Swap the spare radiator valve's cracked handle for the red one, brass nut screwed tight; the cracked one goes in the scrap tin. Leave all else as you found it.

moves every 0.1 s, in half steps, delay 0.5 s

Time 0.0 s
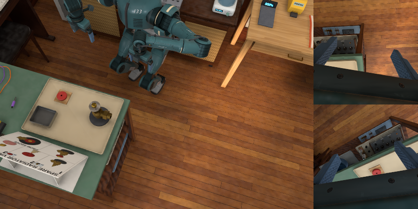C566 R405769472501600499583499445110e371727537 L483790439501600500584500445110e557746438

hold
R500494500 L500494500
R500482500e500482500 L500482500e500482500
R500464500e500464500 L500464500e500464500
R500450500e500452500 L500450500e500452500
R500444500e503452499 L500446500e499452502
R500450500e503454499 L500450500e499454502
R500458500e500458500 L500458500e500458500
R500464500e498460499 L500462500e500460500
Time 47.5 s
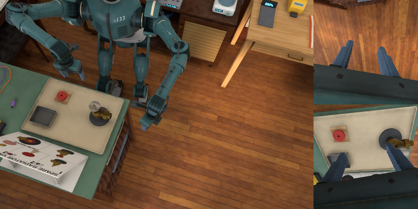C566 R401768407500600500599500483080e346717457 L493779349487599494563513577050e530732421

L510488482483528486500
L510490482480528487500
L510488482480528487500
L510488482480528487500
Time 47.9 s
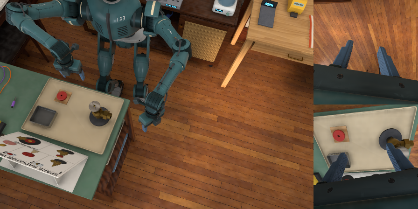C566 R401768407500600500599500483080e346717457 L496777345495598480581516557050e532731423

L510488482480530487500e517492511
L510488482480530487500
L510486482480528487500
L510486482482528488500
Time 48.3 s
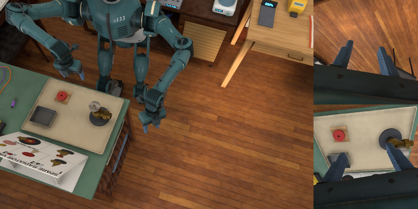C566 R401768407500600500599500483080e346717457 L498774341499595468592513537050e534730424

L508488484482526488500
L507490486483524489500
L505492489487518491500
L503494492492512494500
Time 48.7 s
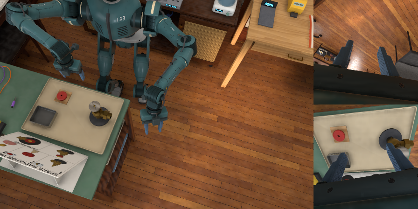C566 R401768407500600500599500483080e346717457 L500772338500590457598509518050e538729426

L501496496495506497500
hold
L500500500
hold
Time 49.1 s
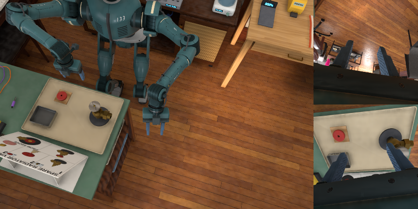C566 R401768407500600500599500483080e346717457 L501770334498584446600501499050e541730428

L502504501500502500500
L503514509501506498500
L506530519501514498500
L512554532501522498500
L517572543501530498500e555530530
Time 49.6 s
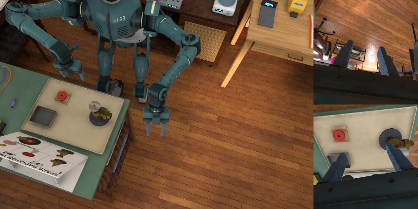C566 R401768407500600500599500483080e346717457 L502769334498584445600500497050e542730428

L518582551502536497500e557534537
L519586554502538497500e555540537
L519588557504538498500e552544540
L519588557504538498500e545542538
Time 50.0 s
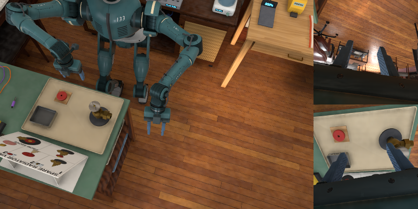C566 R401768407500600500599500483080e346717457 L503776338494584446599499488050e547733431

L519588557504538498500e541540540
L521588555502538497500e532536534
L521588555501538498500
L519588557501538498500
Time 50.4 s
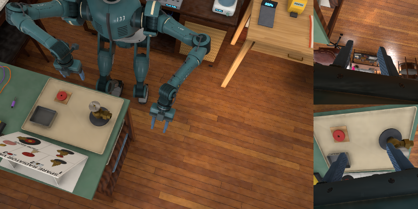C566 R401768407500600500599500483080e346717457 L507793349482585451593498462050e558741439

L519588557502538497500
L521586555502538497500
L522588556502538497500
L521588558502538497500
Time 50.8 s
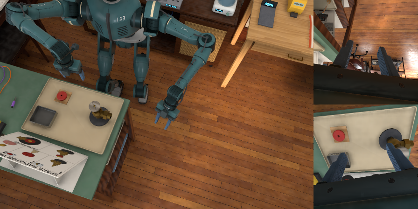C566 R401768407500600500599500483080e346717457 L511814363469586460576497436050e566749447

L521588558502538497500
L521586558502538497500e502516504
L524588557502538497500
L522588556502538497500
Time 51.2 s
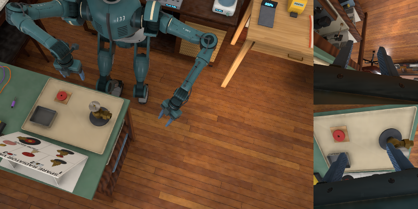C566 R401768407500600500599500483080e346717457 L515832375461588471556497417050e569756452

L521588558502538497500
L521586558502540497500
L522582556502538497500
L521576551502534497500
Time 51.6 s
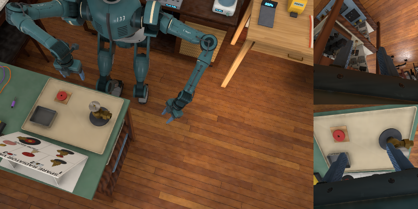C566 R401768407500600500599500483080e346717457 L520850387457589484532498405050e570760453

L516560540501526498500e489520488
L512540525501518498500
L505518511
L502506504
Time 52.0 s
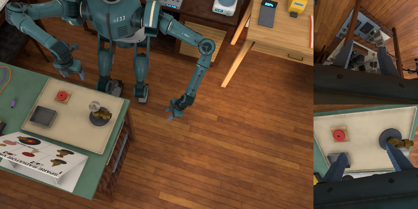C566 R401768407500600500599500483080e346717457 L524866398456590496508500400050e569766452

hold
hold
L511494498499500494500
L522486496499498487500
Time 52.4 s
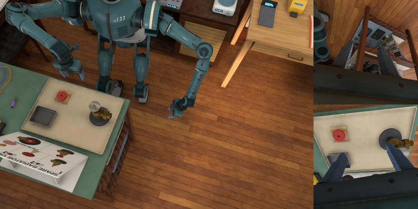C566 R401768407500600500599500483080e346717457 L526875404456590503494501400050e567770450

L537476491501498477500
L550470490501496470500
L558464489502496465500
L563462489501496462500
L562460487501496462500
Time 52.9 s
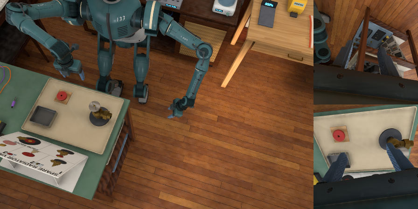C566 R401768407500600500599500483080e346717457 L529874404460592503494500400050e568768450

L564460488501496462500
L562460487501496462500
L562460487501496462500
L564458488501496462500
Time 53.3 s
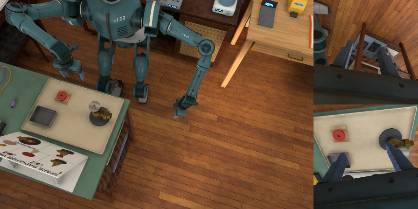C566 R401768407500600500599500483080e346717457 L538867402480598503497502400050e569762452

L564458488501496462500
L564456488503496461500
L561456488504496462500
L561456488501496462500e494500491
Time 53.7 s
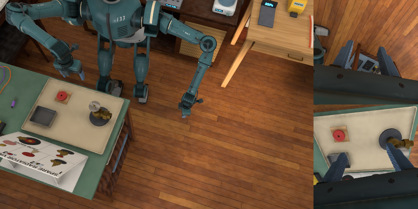C566 R401768407500600500599500483080e346717457 L553858398510599503501503400050e570759453

L561456488501496462500e496502495
L563454489501496462500
L561454488501496462500
L561454488501496462500
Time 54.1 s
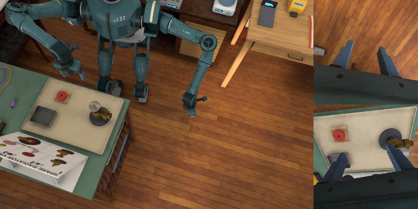C566 R401768407500600500599500483080e346717457 L565850396533594505504504400050e570757452

L561452488503496461500
L559452487503496461500
L559452487501496462500
L556454489500496464500
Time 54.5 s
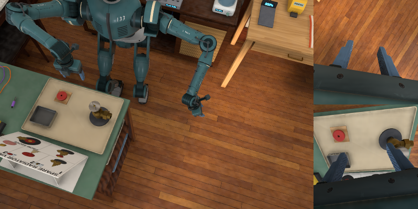C566 R401768407500600500599500483080e346717457 L579839393560580507508503400050e569757451

L552456492501496467500
L539466493501498474500
L526478494502500482500
L514490497501500491500
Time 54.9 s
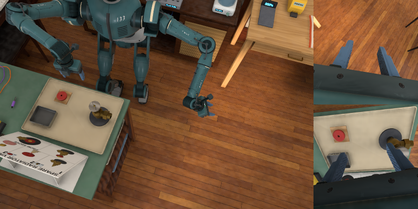C566 R401768407500600500599500483080e346717457 L592829391579561510512502401050e567757447

hold
hold
hold
R511508488
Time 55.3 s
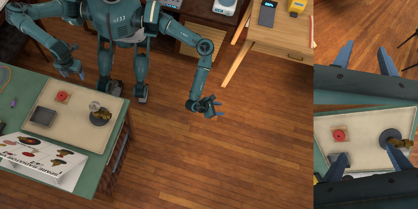C566 R401768407500600500599500483080e346717457 L600822389588546512514500401050e565757445

R522520474
R539534454
R549544439
R557550430
R561552428
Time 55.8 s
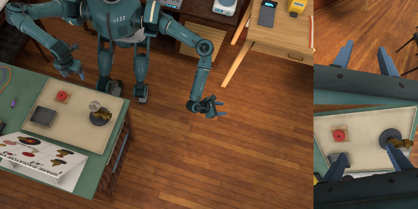C566 R402768406500600500599500483080e347717456 L601821389589543512514500401050e565757445

R560552430
R554548435
R541536450497500501500e562524472
R528522466
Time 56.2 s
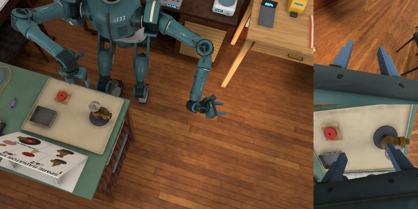C566 R411777395500600501599500483080e358721446 L601822389589544512514500401050e565757445

R514510483
R504506493
hold
hold
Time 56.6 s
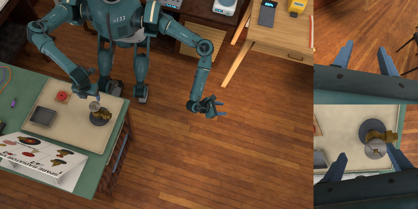C566 R422786382500600501599500483080e373729437 L601822389589544512514500401050e565757445

R497510501
R494522498500500500495
R494532498
R496534499500500500494
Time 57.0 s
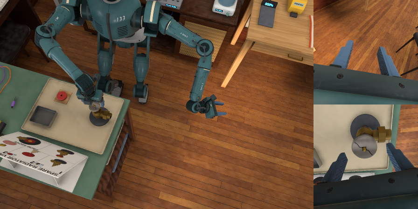C566 R424788380500600500599500483080e376730436 L601821389589544512514500401050e565757445

R497530501
R500522500
R500512500
hold
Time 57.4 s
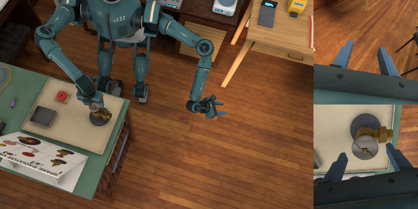C566 R423793380500600500599500483073e375731436 L601822389589544512514500401050e565757445

hold
R500500500500498500476
hold
R500500500500500500500
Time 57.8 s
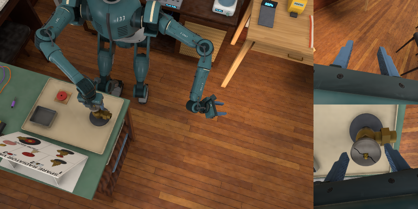C566 R423797380500600500599500483073e375734435 L601822389589544512514500401050e565757445

hold
R500500500
hold
hold
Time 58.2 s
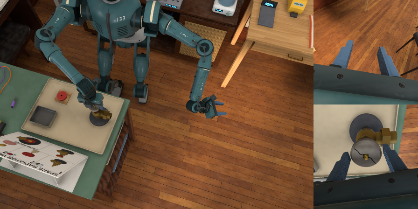C566 R423797380500600500599500484058e374734435 L601822389589544512514500401050e565757445

R500484500500500500490
R500466500
R500450500
R497446501
R488448499
R472456498500502500500
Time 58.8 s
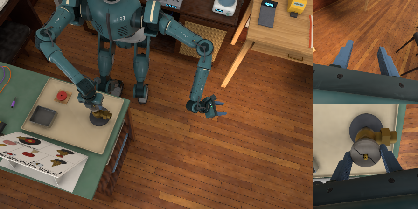C566 R423795379500600500599500483056e375733435 L601822389589544512514500401050e565757445

R443472495500504500500
R414492495500504500500e447490517
R396510492500504500500
R395522494500506500500
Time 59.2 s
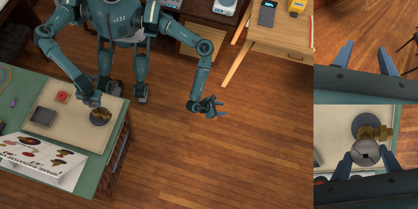C566 R422785380500600500599500484056e375729437 L601822389589544512514500401050e565757445

R398540494
R402552494500504500500
R405560494500504500500
R407560495500504500500
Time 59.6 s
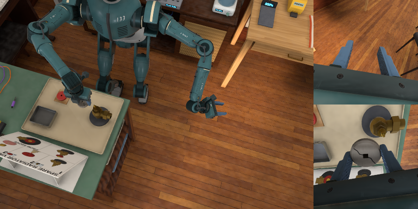C566 R407782378500600500598500481056e365727440 L601822389589544512514500401050e565757445

R410560494500504500500
R408560493500504500500e467528514
R408562493500504500500
R410560494500504500500
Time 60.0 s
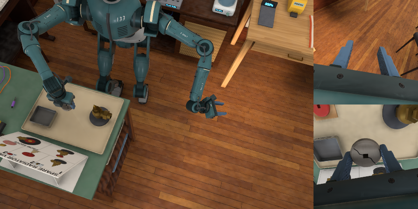C566 R383794377500600500597500477056e352733444 L601821389589544512514500401050e565757445

R411558495499504502500
R420552494499504502500
R437540496
R459528496500502500500
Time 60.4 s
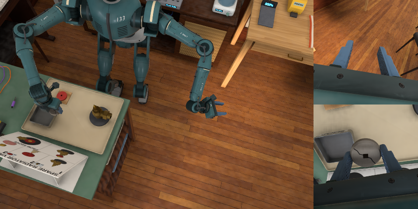C566 R364807376500600500597500474056e345740447 L601822389589544512514500401050e565758445

R479512498 L500500500
hold
hold
hold
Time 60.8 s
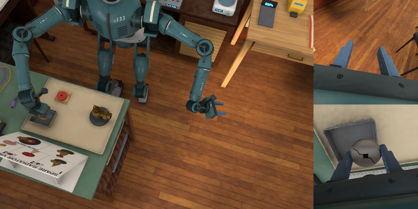C566 R350816375500600500596500472056e341747448 L601821389589544512514500401050e565758445

R497512512
R493528522
R491542520
R495546511
R499538504
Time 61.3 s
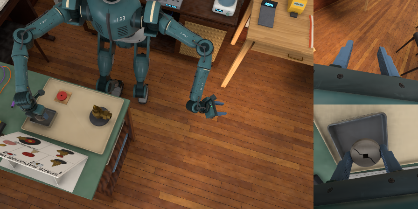C566 R347818375500600500596500472056e341748448 L601821389589544512514500401050e565758445

R502528501
R500518500
R500516500500500500510
R498510499
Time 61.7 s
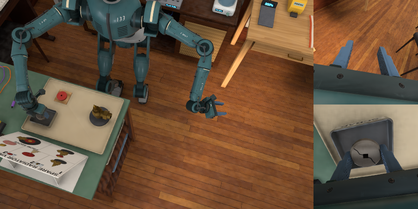C566 R346824378500600500596500472056e338751450 L601821389589544512514500401050e565758445

hold
hold
hold
hold
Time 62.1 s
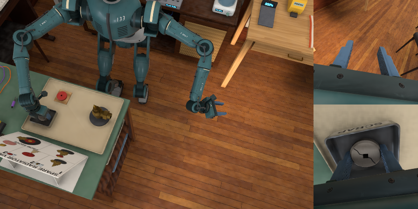C566 R346830379500600500596500472056e338753450 L601821389589544512514500401050e565758445

R502484501
R502464501
R502436504e493460510
R508426513500500500505
R527448542
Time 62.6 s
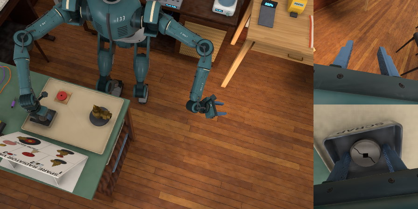C566 R346831378500600500596500472066e338753449 L601821389589544512514500401050e565758445

R545484572501500498504
R556506589
R559510588501500498504
R556512584
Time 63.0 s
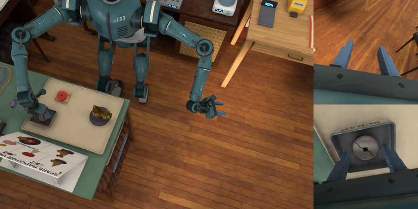C566 R348818380500600499596500472071e337747452 L601822389589544512514500401050e565757445

R549510577
R539510560e490490518
R526506540e496490509
R514502519e498498503
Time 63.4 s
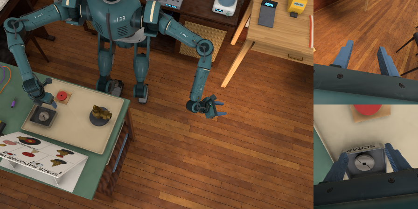C566 R358818395500600499596500472079e328743461 L601821389589544512514500401050e565758445

R505500506 Le503506507
hold
hold
hold
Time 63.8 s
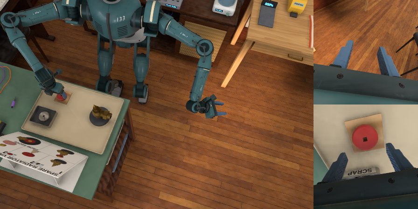C566 R366820409500600500596500472079e325741466 L601821389589544512514500401050e565758445

R498514503
R498528506502500501497
R500538507
R501536503500500500496
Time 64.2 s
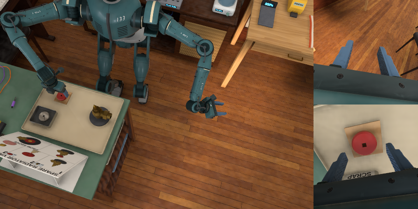C566 R367819409500600500596500472079e325741466 L601821389589544512513500401050e565758445

R499534502
R499528502
hold
hold
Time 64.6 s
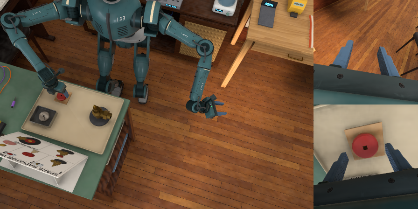C566 R366824410500600500596500472076e325743466 L601821389589544512514500401050e565758445

R501500498
R500500500500500500476
hold
R500500500
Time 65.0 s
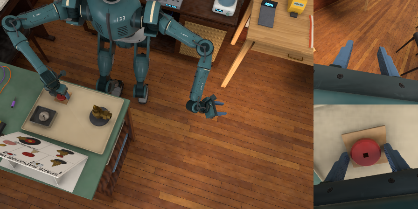C566 R366830410500600500596500472072e325746465 L601821389589544512514500401050e565758445

hold
hold
hold
hold
hold
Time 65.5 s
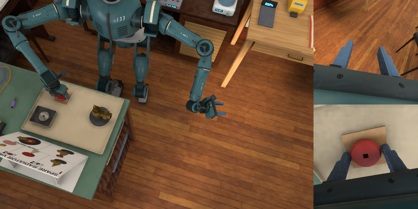C566 R366830410500600500596500472057e325746465 L601821389589544512514500401050e565758445

R500482500
R503462499
R518440491e506472499
R535428480e517466485
R555424469e534460468
R565428465500502500500
